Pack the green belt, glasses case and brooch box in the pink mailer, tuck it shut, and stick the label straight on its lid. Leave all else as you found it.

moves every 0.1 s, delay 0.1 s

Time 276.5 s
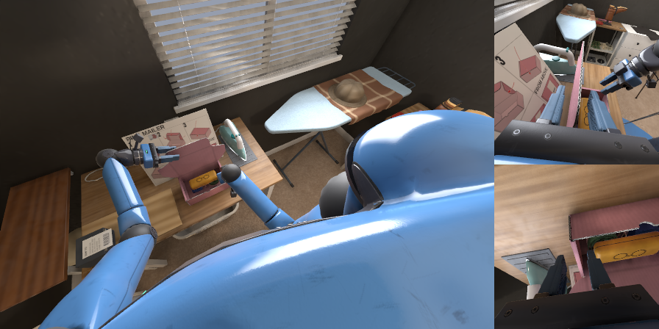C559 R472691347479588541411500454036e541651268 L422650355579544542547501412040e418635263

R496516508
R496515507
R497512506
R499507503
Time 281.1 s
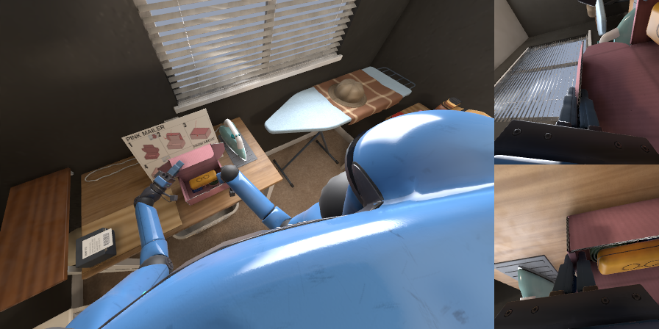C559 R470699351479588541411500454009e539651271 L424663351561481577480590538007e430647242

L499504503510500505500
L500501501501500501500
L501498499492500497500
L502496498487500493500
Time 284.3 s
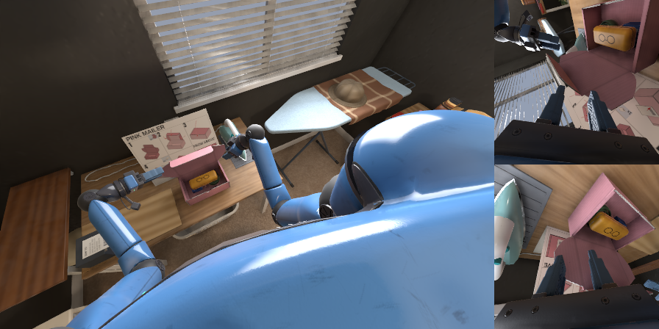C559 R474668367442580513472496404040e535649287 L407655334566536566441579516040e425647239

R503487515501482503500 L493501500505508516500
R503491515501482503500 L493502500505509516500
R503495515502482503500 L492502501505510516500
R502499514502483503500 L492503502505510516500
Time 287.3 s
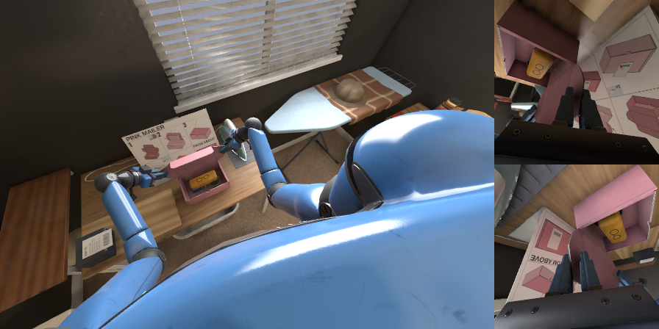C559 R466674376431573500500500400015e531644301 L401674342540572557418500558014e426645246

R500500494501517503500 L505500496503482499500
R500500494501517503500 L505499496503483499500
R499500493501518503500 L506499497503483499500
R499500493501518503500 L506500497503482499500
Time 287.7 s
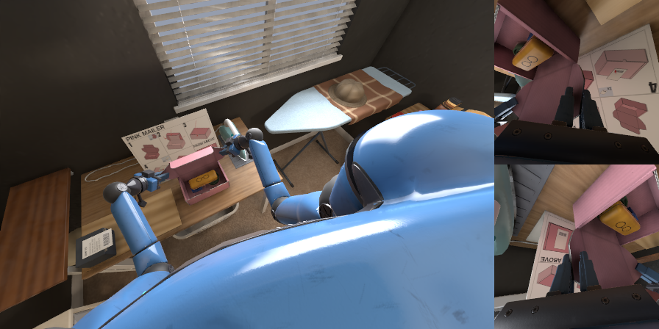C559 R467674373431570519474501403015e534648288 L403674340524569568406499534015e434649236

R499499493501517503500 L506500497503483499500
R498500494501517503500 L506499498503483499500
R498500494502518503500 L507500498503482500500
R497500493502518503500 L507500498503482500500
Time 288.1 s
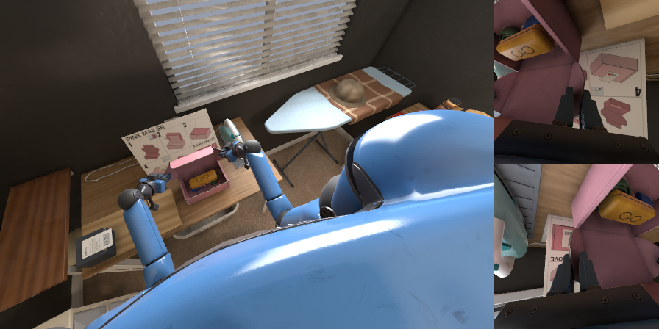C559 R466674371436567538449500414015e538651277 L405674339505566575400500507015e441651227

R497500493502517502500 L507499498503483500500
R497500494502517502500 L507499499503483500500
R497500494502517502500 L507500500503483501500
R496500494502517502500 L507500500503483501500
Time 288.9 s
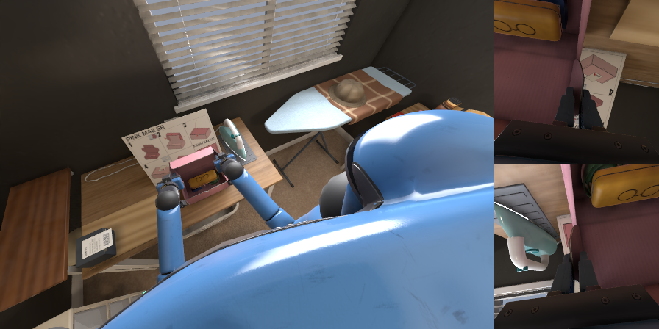C559 R463674365462560570412501452014e541651268 L411674338464560572410499456014e446651218

R487500494500506500500 L512500507500494500500
R487500495500503500500 L512500508500497500500
R488501495500501500536 L511501507500499500538
L507501504
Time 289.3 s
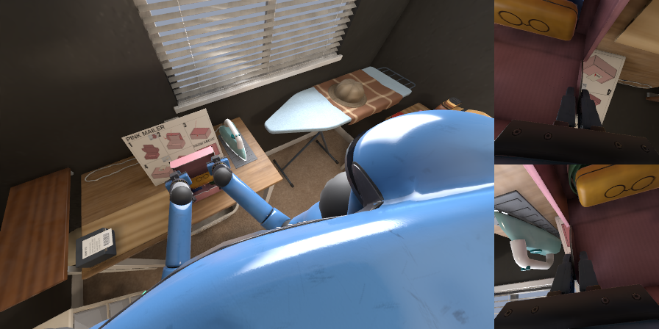C559 R458674363470559575407500462014e539651270 L416674341456558569416500446011e446651222

R497500499
R499500499
hold
hold
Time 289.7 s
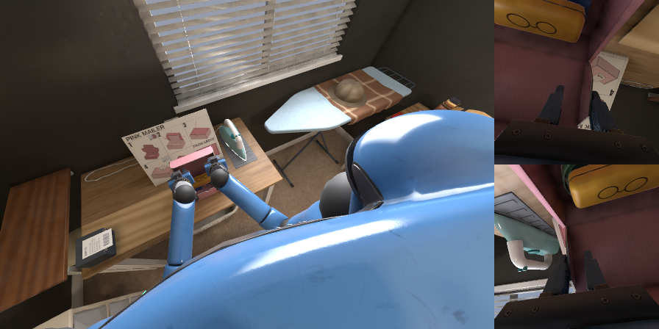C559 R456674362470559575407500462035e538651270 L418674342456558569416500446049e446651222

hold
hold
R500500500
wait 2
R507498500500498500500 L496497494500502500500
R515494498500496500500 L493494487500504500500
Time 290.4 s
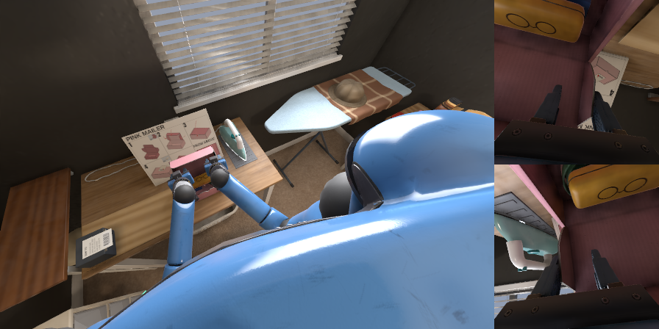C559 R457674362469559575407500462050e538651270 L418674342456558569416500446050e446651222

R518488490500496500500 L498488480500503500500
R518484483499498500500 L504484475500502499500
R519484480494500502500 L506485473499500494500
R518488481489502505500 L504489475497498488500
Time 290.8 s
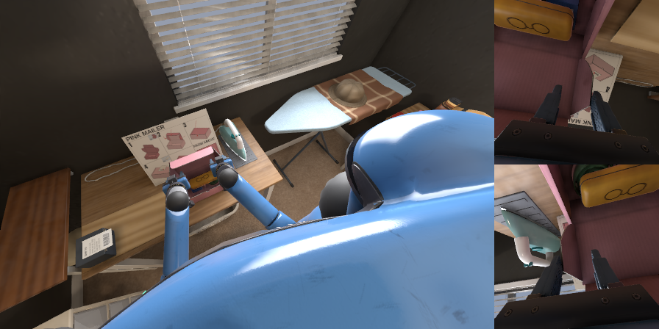C559 R464670358466559573409500458050e544651265 L417670334460559570413501450049e446651214

R515495488486504506500 L500494481496497485500
R513501495484504506512 L497500486496496484512
R510502500483504506500 L494502491496496483500
R509501503483504506500 L493502495495496482500
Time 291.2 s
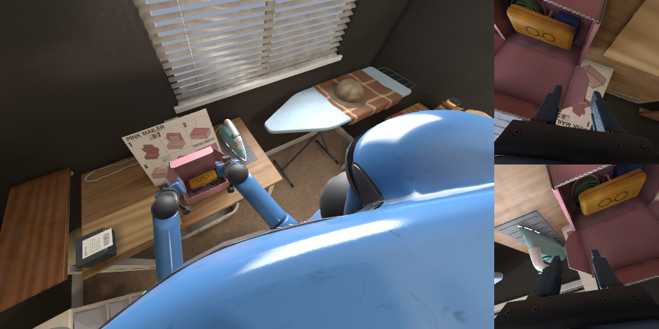C559 R471667352463570561408484463050e546651263 L417667325471569566417516447049e447651211

R507501506484504507500 L491501498495496483500
R505501509484504507500 L490501501496497483500
R504501511484504506500 L489501503496497483500
R504501511484503506500 L488501503496496483500
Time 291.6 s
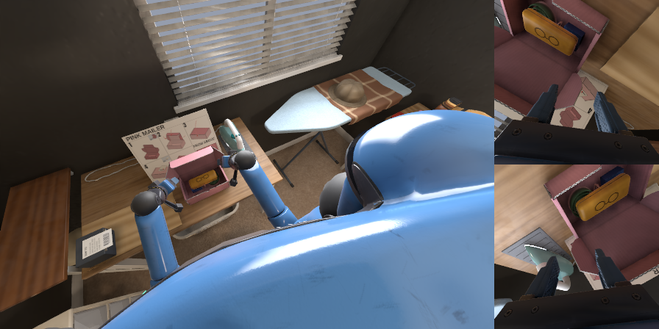C559 R474668355458580543409465477062e540651271 L413667324490580559428536440061e445651221

R504500511483503506500 L488501503496496483500
R504500511483504506500 L489500503496496483500
R504500511484504507500 L489499504495496483500
R504500511484504507500 L489499504495497483500
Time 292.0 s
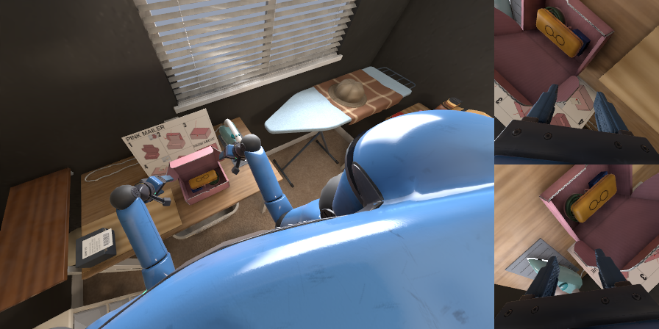C559 R476668359452584526412453490062e537650279 L409668325506583555441548434061e441651228

R504499512484504506500 L488500504496497483500
R503499513484504506500 L488500504496496483500
R503499514484503506500 L487499506496496483500
R502499515484503507500 L486498508496497483500
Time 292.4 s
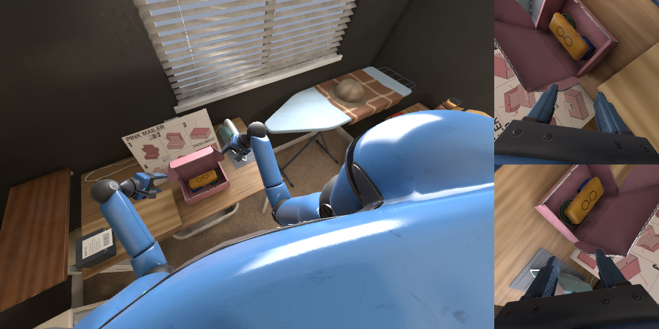C559 R477668365445583509417444508062e534648290 L404668327525583550459556428061e433648237

R500498518484504507500 L485498511496497483500
R498498522484504506500 L484498513496496484500
R497498524484503506500 L482498516496496485500
R496498525486503505500 L482498518497497486500
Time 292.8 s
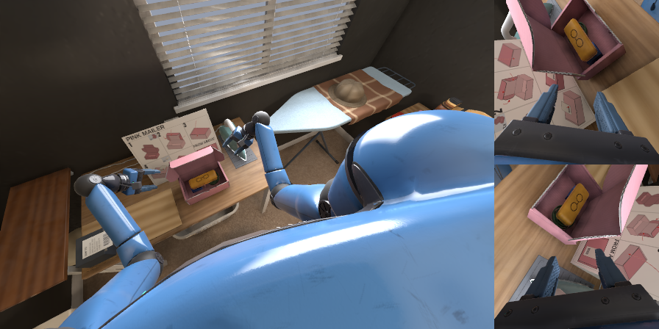C559 R477667373437577492424440527062e533643303 L397667331544577547478560423061e422644246

R496498520490503504500 L486498515498498489500
R498498513494502503500 L491499509498498493500
R499499506 L496499504499499497500
hold
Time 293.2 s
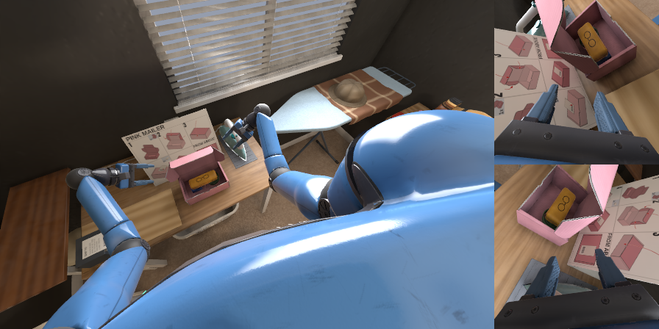C559 R476667381431570481429441539062e533637315 L391666337555570546492559420061e413638253

R500499499500500500500
hold
R499500499 L501500500
R493502494 L508501503
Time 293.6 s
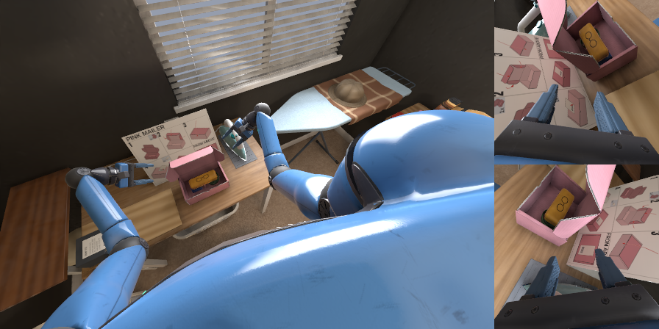C559 R475666382431570481430441540062e532636316 L390666338555570546492559420061e413637254

R486503489 L517502505
R481503484 L524503506501500500500
R479503482501500500500 L527504507
R479502484 L526502508
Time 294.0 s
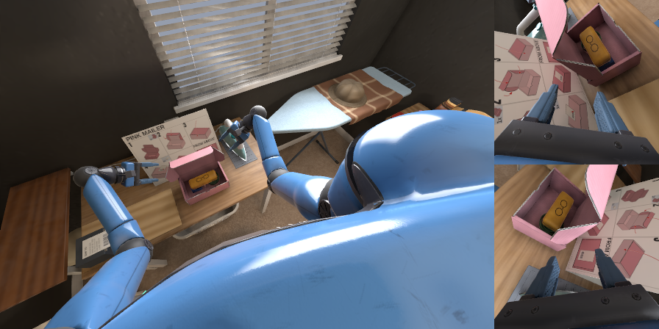C559 R470668378431570481429441540062e531638312 L397667340555570546492559420061e416639253

R480501487 L522501508
R481500488 L520500508
R482501488500500501500 L521500508
R485501487501500501500 L520500506501500501500
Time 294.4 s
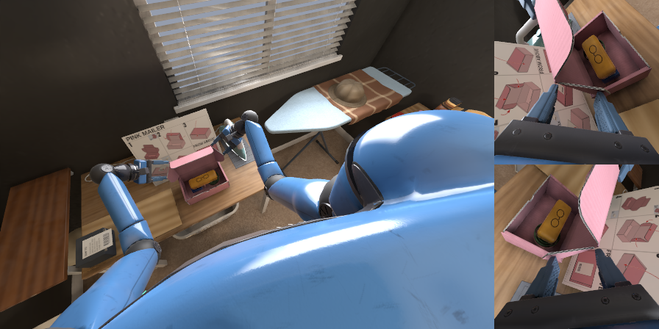C559 R461668372431570482429441539062e528640308 L407668344555570546492560420061e421641253

R489501485502500502500 L519501501503500501500
R497502483505500503500 L515503493506500502500
R505504482508500504500 L511505485508500504500
R508507482509500505500 L510507483508500504500
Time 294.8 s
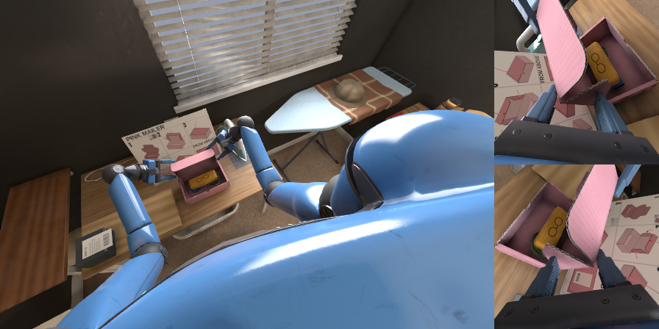C559 R457669365429569485431438537062e528643301 L415669344553569549490563423062e427644249

R508509483508500505500 L509508483509500504500
R508510484508500505500 L508510484509500504500
R508512485509500505500 L508512485509500504500
R507514486509500504500 L508514486509500505500
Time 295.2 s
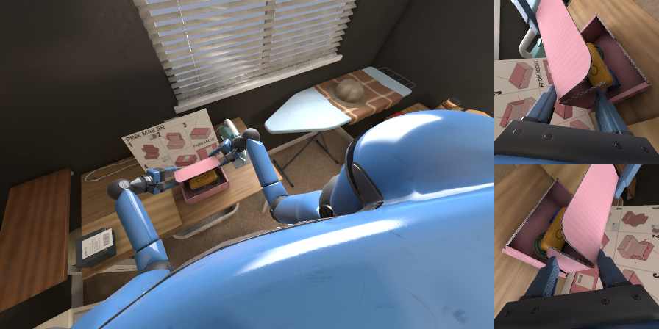C559 R460673358425565494436428528062e534648289 L419672337549565558486572432062e434649237

R507515487508500504500 L508514487509500505500
R506516488508500505500 L507515488508500504500
R506516489509500505500 L506516490508500504500
R504515491508500504500 L505515492508500504500
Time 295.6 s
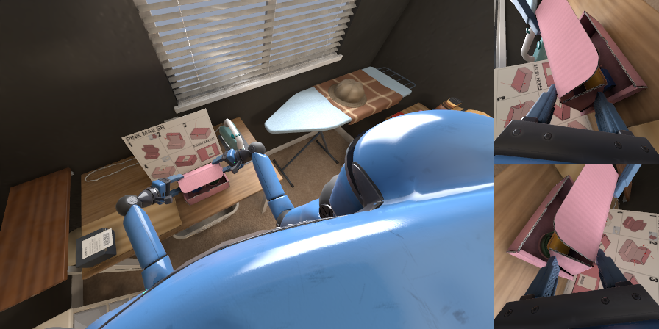C559 R463679353420560502441421518062e539651277 L422679331544560567480579442062e441651226

R503513493506500503500 L504512493506500503500
R502507496 L502507496503499501500
hold
R500501500 L500500501500500500500
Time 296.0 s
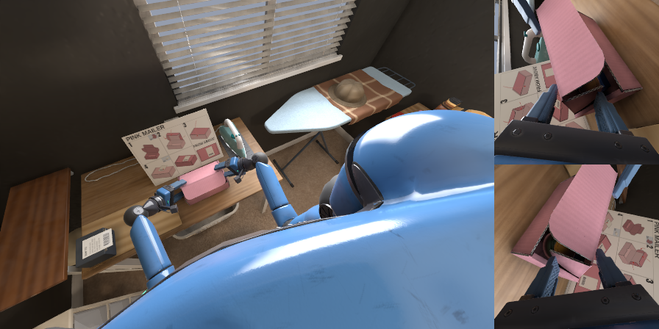C559 R465684349417556507445417510062e541651270 L424684328541556572477583449062e445651220

hold
L500500500
hold
R503499502500500500520
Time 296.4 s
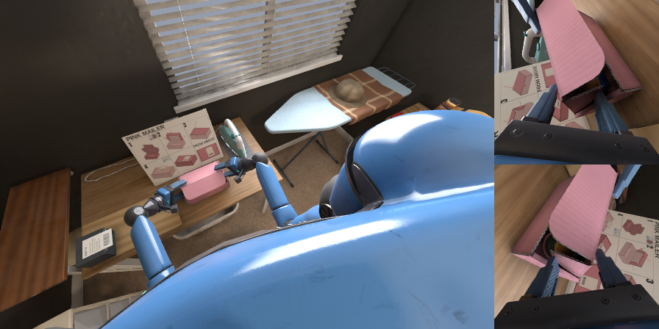C559 R465684349417556507445417510062e541651270 L423684328541556572477583449062e445651220

R509496505
R514493507498501499500
R514491506493504497500
R510492503487506495500
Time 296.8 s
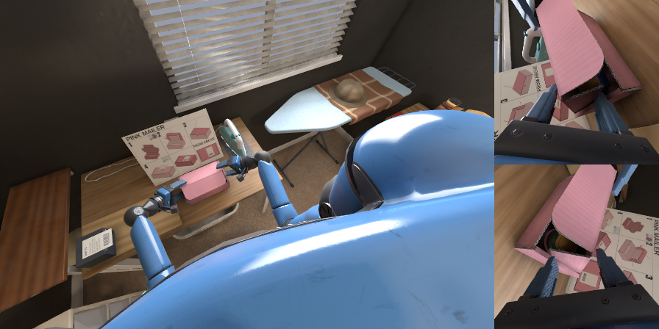C559 R469682351418557507444418513080e541651271 L423684328541556572477583449062e445651220

R504494499481509492500
R500495497477511491500
R498496495475511490500
R498496494475511490500
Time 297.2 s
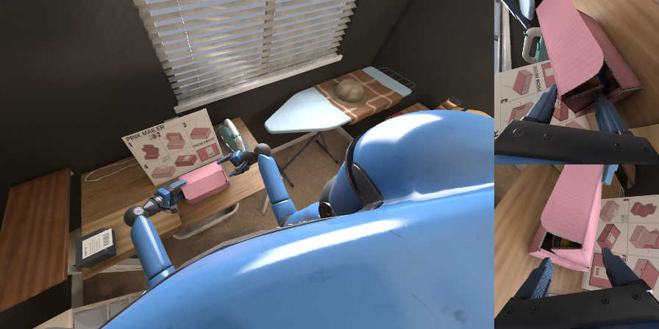C559 R471680351425566501440431540082e540651275 L423684328541555572477583449062e445651220

R499495494475512490500
R499495494475512490500
R498494494475511491500
R496494493475511490500
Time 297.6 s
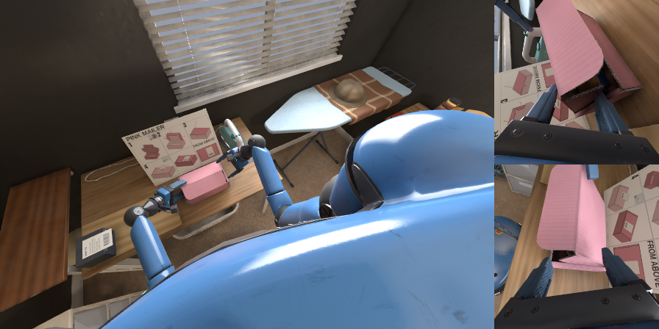C559 R470678348434574486442462572082e536650283 L423684328541555572477583449062e445651220

R494494491476512489500
R485495487482510489500
R470498482492506488500
R462499480500502489500
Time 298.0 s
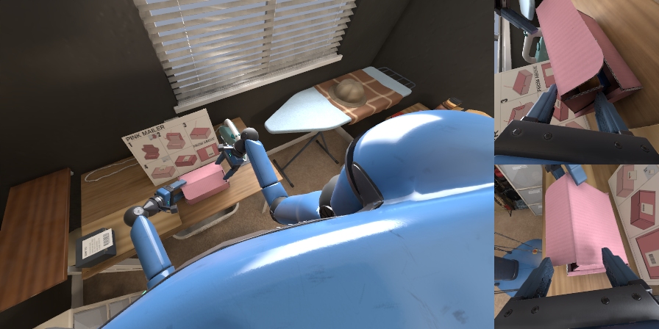C559 R466675344443577471452498588082e532648290 L423684328541555572477583449062e445651220

R463500480504500490500
R470501485504500493500
R480503490503500496500
R488505494502500498500 L497498498500500500516
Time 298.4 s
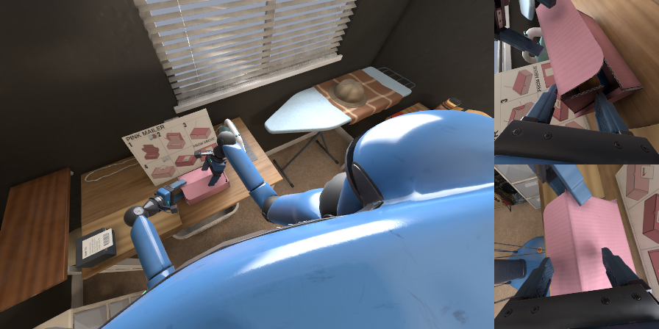C559 R451676336455585474454503589082e525646290 L424684328541555572477583449062e445651220

R494507497 L490493495
R497506498500500500500 L484489493499499500460
L479486494497498499460
L478485498494496497460
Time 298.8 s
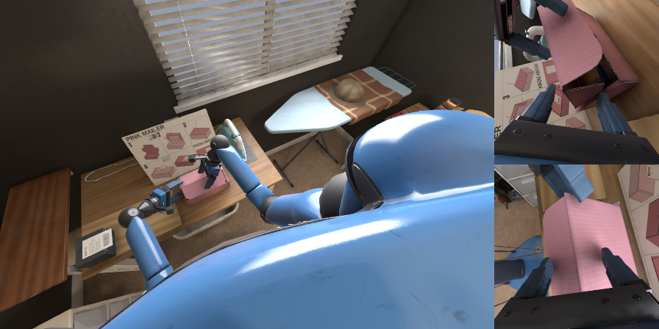C559 R447678334457587475454503589083e523646290 L419681326541556572477583449076e445651220

L479487504490494494460
L484491511487492493460
L490495515486491493460
L497498518486491493463
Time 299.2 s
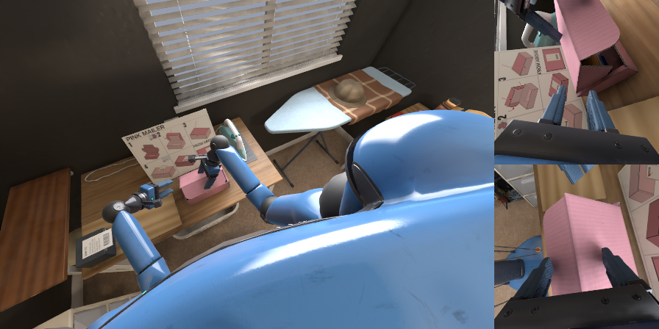C559 R447678334457587475454502589083e523646290 L411676327539563567489576436036e439651227

L502501520486491492500
L505504522486491492500
L506505522486491493500
L505504522486491493500
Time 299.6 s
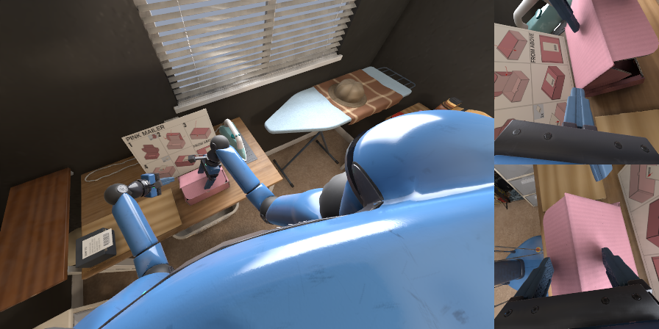C559 R447678334457587475454502589083e523646290 L411676336539572558507561421000e433648237

L505504522486491492500
L507505523486491492500
L509505524486491493500
L512507525486491493500
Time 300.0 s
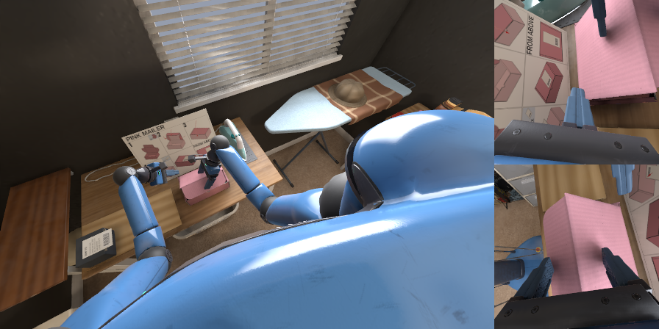C559 R447678334457587475454502589083e523646289 L414679346540579547525540412000e429644250

L516510527486491493500
L521515529486491493500
L527521531488492493500
L527526527491494495500
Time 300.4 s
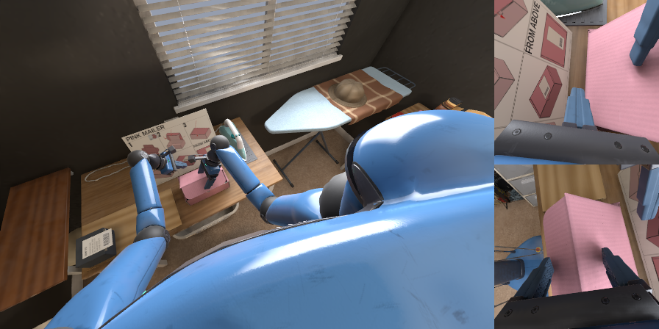C559 R447678334457587475454502589083e523646289 L421683358544583535540516410000e427637264

L522528519495497498500
L517524510498499499500
L512516501499500499500
L508509495498500499500
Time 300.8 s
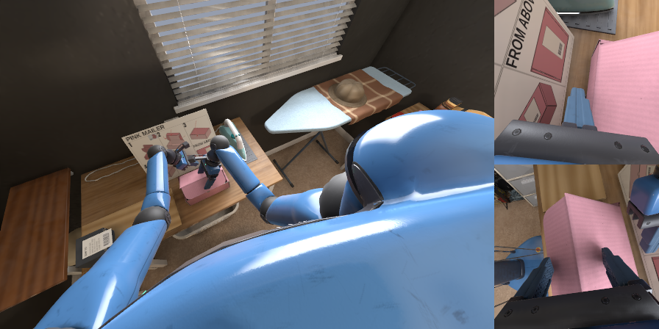C559 R447678334457587475454502589083e523646289 L431695367546584529546505411000e428629276

L506503491497500498500
L504500492497500498500
hold
L500500499
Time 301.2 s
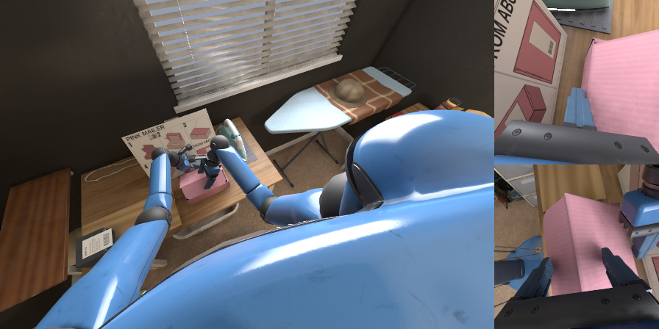C559 R447678334457587475454502589083e523646290 L434697365548584525546500411000e429630275

hold
hold
R499502501502500500490
R499503501505500500485 L500500500
R499503501508500501500
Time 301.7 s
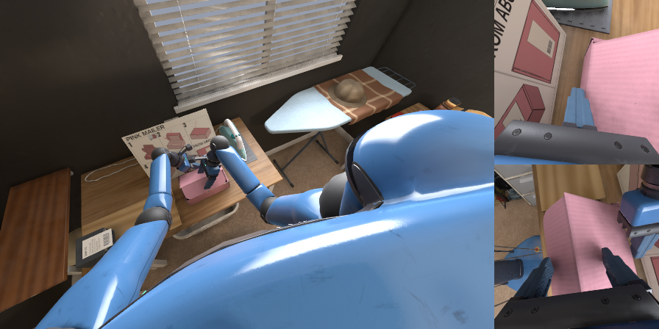C559 R447679334457587477454500589082e523646289 L434697364549584525546500411000e428630275

R499504501510500502486
R499505502512500502500
R499505502513501502494
R498504503514501502500
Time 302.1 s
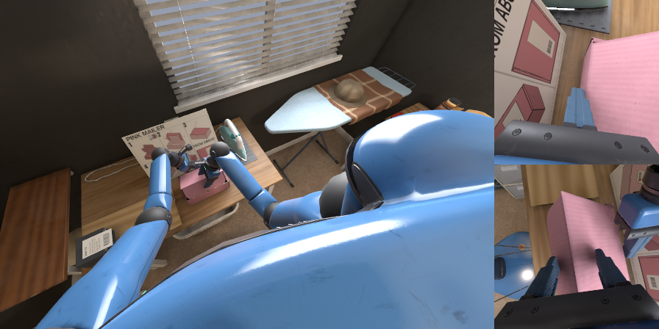C559 R447680335454589492454485588058e526648285 L434697364549584525546500411000e428630275

R498504503514501502494
R498504504514501503500
R498504504514502503500
R498503504513502502500
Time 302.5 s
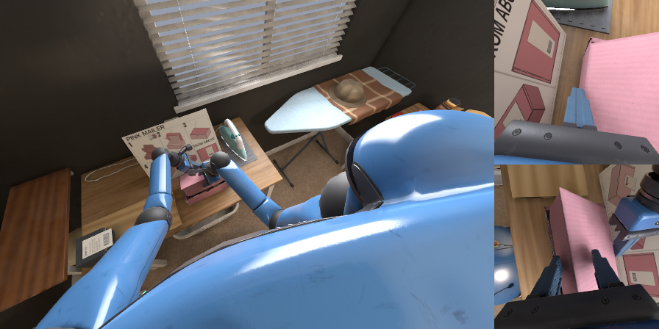C559 R446682336452587511457465583051e531650278 L434697364549584525546500411000e429630275

R498503503512501502500
R499505502510501503500
R500508500508501504500
R500508499508500505500
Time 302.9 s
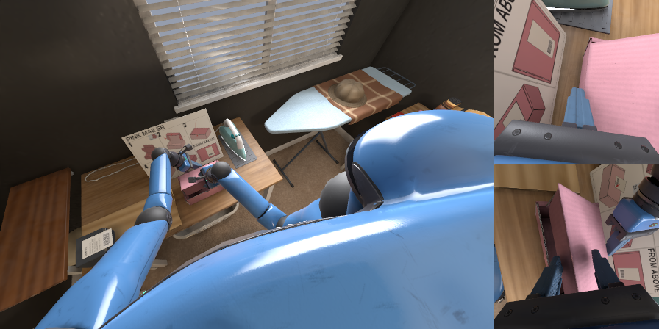C559 R446683337449582526460451577051e535651273 L434697364548584525546500411000e428630275

R501508498508500504500
R501508498507500504500
R501507498505500503500
R501505498501500501500
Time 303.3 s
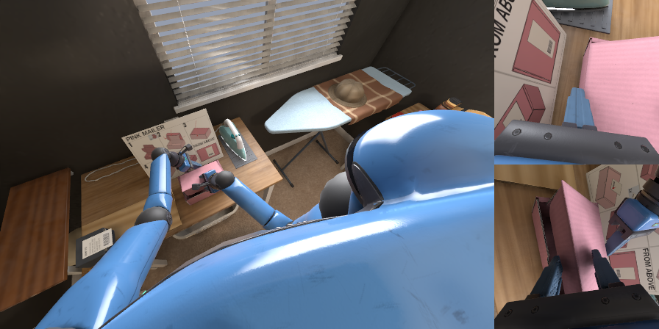C559 R446687336444576534463441572051e541651268 L434697364548584525546500411000e428630275

R501504498496500498500
R501504497492500496500
R501504497489500494500
R501503498487500493500
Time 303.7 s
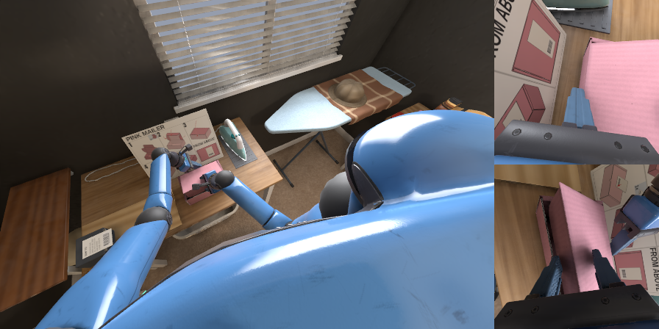C559 R447688335447580529461447575052e541651268 L434697364548584525546500411000e428630275

R501504498486500493500
R501505498485500492500
R501505498485500492518
R502507495489500495500
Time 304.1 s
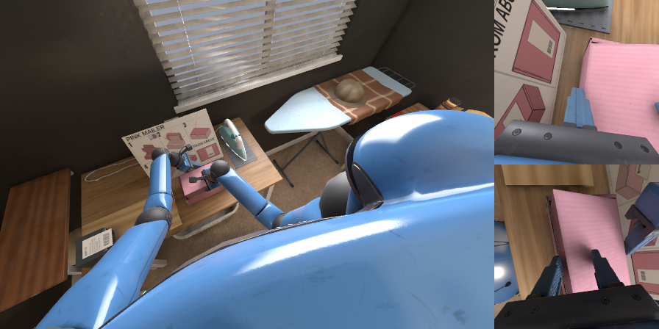C559 R447689334456589511457468584051e533650275 L434697364548584525546500411000e429630275

R504510493495500498500
R504512493
R503512494
R502510497
